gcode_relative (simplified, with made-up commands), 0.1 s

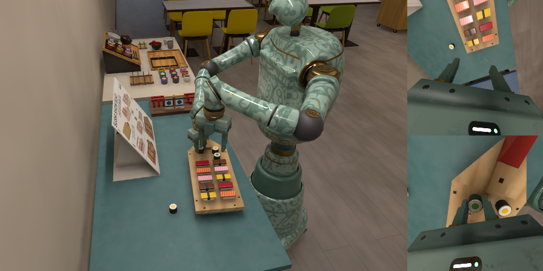R 444 -2 844, -2 -1 -100, -93 -38 2, 31. L 480 302 1091, 0 0 -100, -79 61 0, 69. Base. Camera 734 1101 1713, -22 -79 -57, -97 26 1

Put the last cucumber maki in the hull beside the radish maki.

T1 G91 G1 X0.1 Y-0.4 Z-2.4 A0.0 B0.0 C0.0 S26.0
